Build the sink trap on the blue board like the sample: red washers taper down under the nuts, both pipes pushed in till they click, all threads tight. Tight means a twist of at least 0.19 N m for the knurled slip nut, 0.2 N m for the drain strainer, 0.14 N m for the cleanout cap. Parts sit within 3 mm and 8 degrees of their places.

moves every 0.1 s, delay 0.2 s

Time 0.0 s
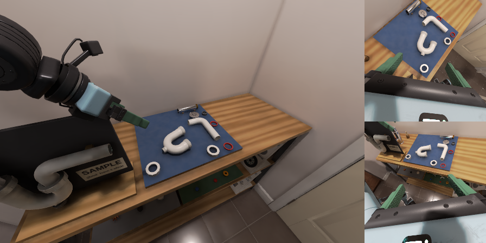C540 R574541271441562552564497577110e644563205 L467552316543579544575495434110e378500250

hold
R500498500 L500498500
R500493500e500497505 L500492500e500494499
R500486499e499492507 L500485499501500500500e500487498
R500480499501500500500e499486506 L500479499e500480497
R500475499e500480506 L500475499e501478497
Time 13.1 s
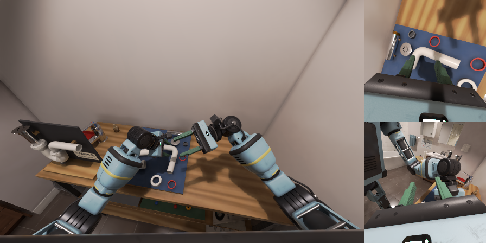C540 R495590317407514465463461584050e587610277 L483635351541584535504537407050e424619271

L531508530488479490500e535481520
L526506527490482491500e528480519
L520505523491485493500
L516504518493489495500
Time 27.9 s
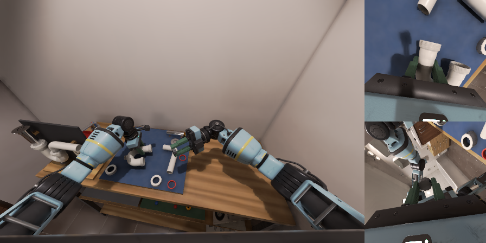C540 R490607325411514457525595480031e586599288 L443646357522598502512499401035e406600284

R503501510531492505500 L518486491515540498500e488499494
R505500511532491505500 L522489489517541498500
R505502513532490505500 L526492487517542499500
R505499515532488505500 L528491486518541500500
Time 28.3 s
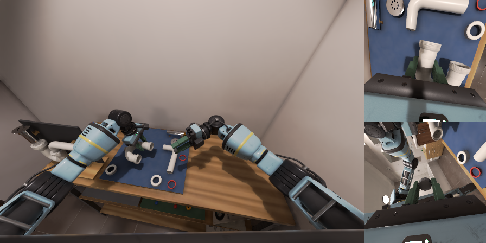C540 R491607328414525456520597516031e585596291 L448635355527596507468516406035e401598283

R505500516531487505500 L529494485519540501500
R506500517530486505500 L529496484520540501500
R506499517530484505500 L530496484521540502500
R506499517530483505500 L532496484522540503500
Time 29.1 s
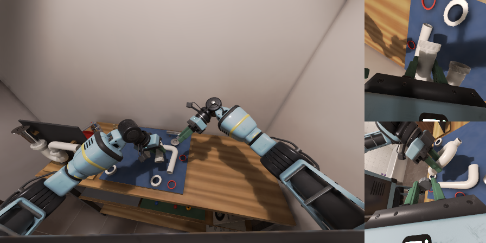C540 R496607342427554458482545588031e577584299 L473630342540589522409537515035e397600279

R505500513521482503500 L522500487520530505500
R504499511518484502500 L518499489518525505500
R503499509515487502500 L514499492515520505500
R502499507511490502500 L510499494511516504500
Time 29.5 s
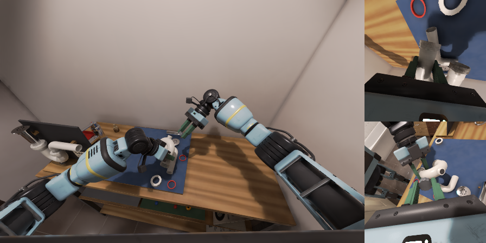C540 R499606349436565460455510589031e571577303 L485630335546584528428517568035e397601279

R501500504506495501500 L506500496506509502500e498496502
R500500501
hold
hold
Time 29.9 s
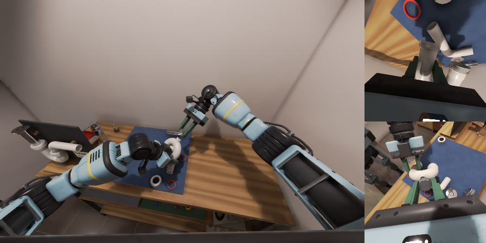C540 R500606352440570462442495581031e569573304 L489630332548582531446500584035e397600279

hold
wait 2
R499504496500499500500
R498509491
R496511491
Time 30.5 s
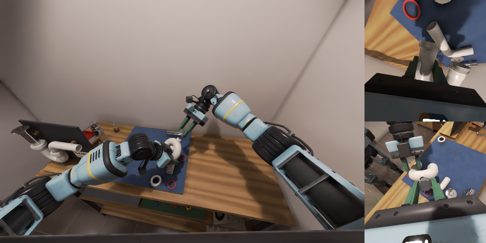C540 R500606352440570462442495582031e569574304 L489630333548582531446500584035e397599279

R496510492
R495508494
R495507496
R495505497
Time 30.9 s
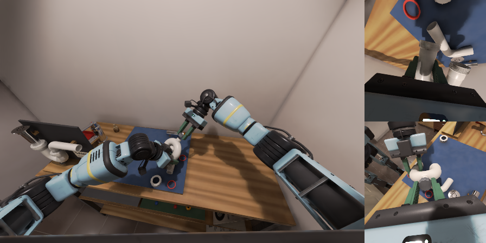C540 R499610348440571462442495581031e571577303 L489630333548582531446500584035e397599279

R497503498
R498501499
hold
hold
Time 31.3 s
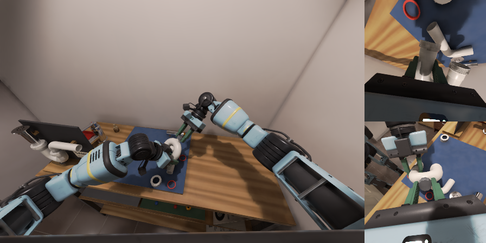C540 R497612347441571462442495581031e570579303 L489631332548582531446500584035e397599279

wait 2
R499501500487516491500
R499501500473531483500
R499501500468537479500
R499501500469537479500
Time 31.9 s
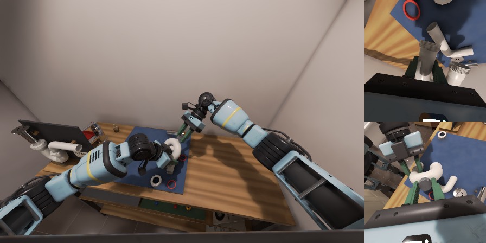C540 R497612347441571462449504586031e570579303 L489631332548582531446500584035e397599279

R499501500469537479500 L500498501501501500500
R500501500468537479500
R500501500468537479500
R500502499468536479500 L501499500
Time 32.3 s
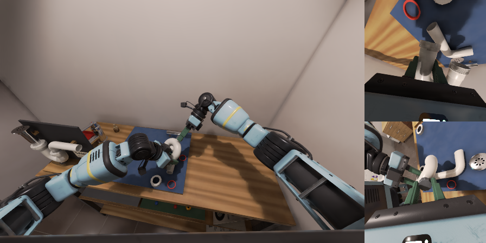C540 R497612347440570462517558580031e571578303 L489631333548582530446501584035e397599279

R500502499467536479500
R500501499467536479500
R500501499468536479500
R500501499468537479500
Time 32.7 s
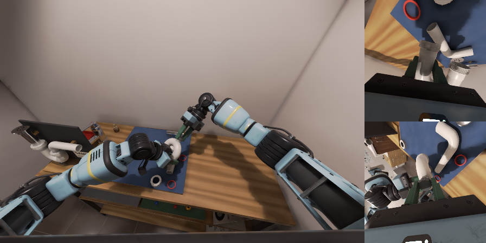C540 R497613347440570462567570523031e571576303 L489631333548583530446501584035e397599280

R500502499468537479500
R500502499468536479500
R500501499467536479500
R500501499467536479500
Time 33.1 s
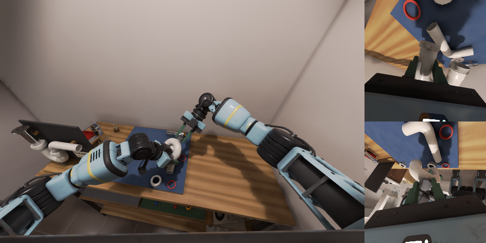C540 R497613347440570462578541452031e572575304 L489631332548583530446501584035e397599280

R500501498468536478500
R500501498468536478500e500499500
R501501499467536478500
R502500499467536479500
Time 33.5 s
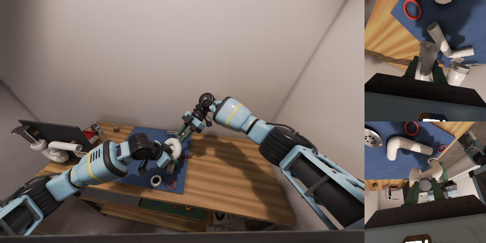C540 R497612347439570463541487410031e573573304 L489631332548582530446501584035e397599279

R502498500467536479500
R503497500469534480500
R502498500480521488500
hold
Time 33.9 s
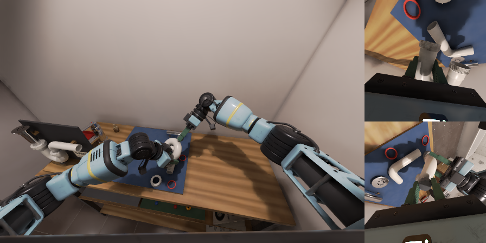C540 R497612347440571463487445417031e574572304 L489630333548582530446501584035e397599280

hold
R501498500499499500500
hold
hold
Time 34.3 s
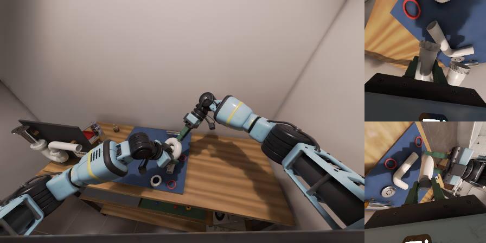C540 R498612347440571463466435432031e574571304 L490630333548582530447500585035e397599280

hold
R502499500499499501510
R502499500499499501509
hold
R499500500500500500500
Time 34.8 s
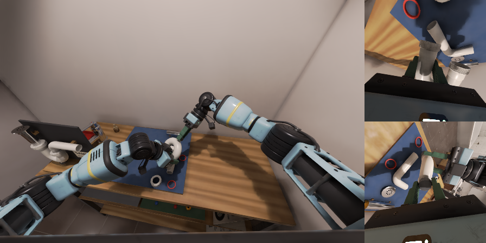C540 R498612347440571462466435432039e574571304 L489630333548582530446500584035e397599280

R499500500508492505500
R500500500521476513500
R500500500529465519500
R500500500532462521500
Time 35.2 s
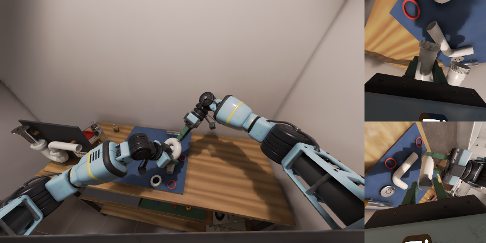C540 R498612347440570462472437428040e574571304 L489630333548582531446500584035e397599279

R500500500533462522500
R500500500533462522500
R499500499533462522500
R499501500533462521500
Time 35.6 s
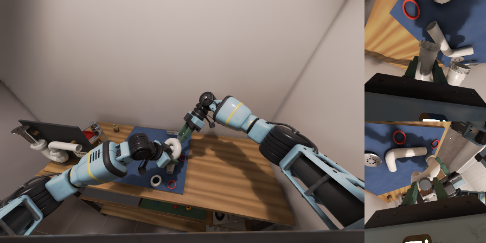C540 R498612347440570462532477408040e573573304 L489630333548582531446500584035e397599279

R499501500533462521500
R500500500533462521500
R500500500533462522500
R500500500532462522500
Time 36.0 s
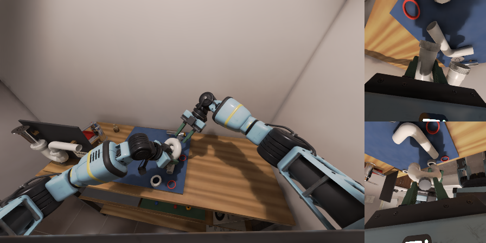C540 R498612347440570462576534444040e572575304 L489630333548582531446500584035e397599279

R500501500533462521500
R499500500533462521500
R500500500533462522500
R500500500533462522500
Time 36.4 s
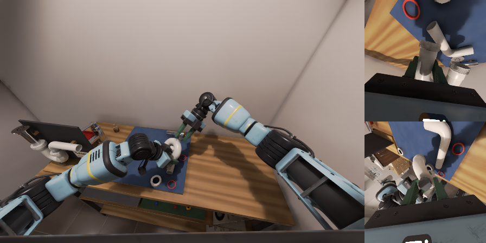C540 R497612347440570462571569516040e572576303 L489630333548582531446500584035e397599279

R500500500533462521500
R499500500533462521500
R499501500532462521500
R500501500532462521500
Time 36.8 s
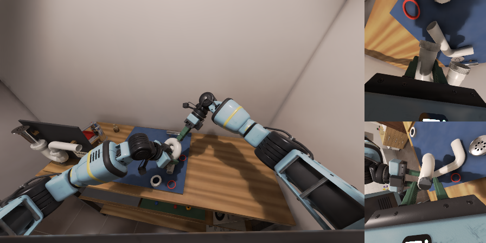C540 R497612347440570462528563572040e571577303 L489630333548582531446500584035e397599279

R500500500533462522500
R500500500533462522500
R500500500532462521500
R499500500533462521500
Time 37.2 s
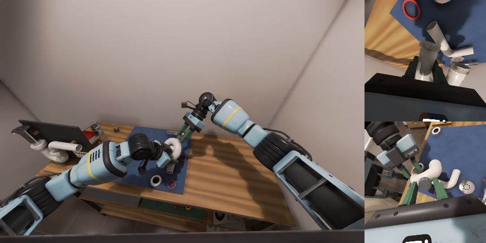C540 R497612347440570462457512589040e571579303 L489630333548582531446500584035e397599279

R499500500533462521500
R500500500533462521500
R500500500533461522500
R500501500532462521500
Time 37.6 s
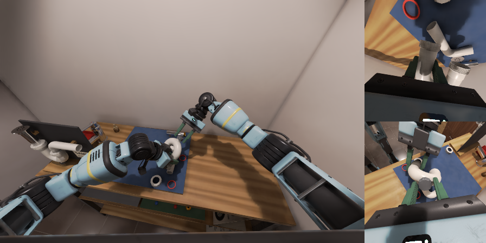C540 R497612347440571462421457544040e570579302 L489630333548582531446500584035e397599279

R500501500525470516500
R500500500512486508500
hold
hold
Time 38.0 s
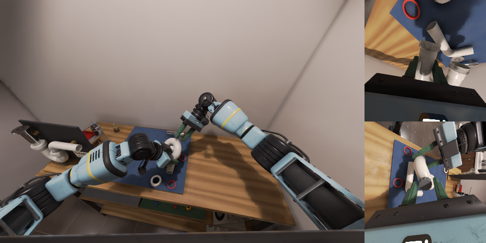C540 R497612347440570462432430477040e569580302 L489630333548582531446500584035e397599279

R500500500500500500460
hold
hold
hold
